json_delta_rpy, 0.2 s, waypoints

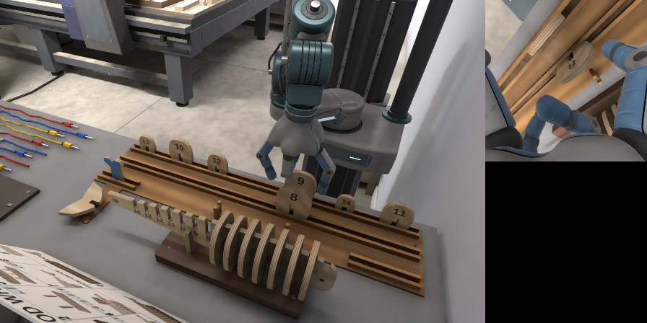R 441 -12 119, 0 0 -100, 100 9 0, 84, tips 0 -126 136, 73 0 158, 0 -23 98, -38 0 158. Base. Camera 950 130 578, -69 -35 -63, -47 88 3

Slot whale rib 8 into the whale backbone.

{"arm": {"position": {"x": 0.2, "y": 1.2, "z": -30.2}, "rotation": {"roll": -0.1, "pitch": 0.1, "yaw": 0.3}, "thumb": {"thumb_x": 0.0, "thumb_y": -0.2, "thumb_z": -0.2}, "index": {"index_x": -0.1, "index_y": 0.0, "index_z": 0.1}, "middle": {"middle_x": 0.0, "middle_y": -0.4, "middle_z": 0.5}, "ring": {"ring_x": -0.1, "ring_y": 0.0, "ring_z": -0.1}}}
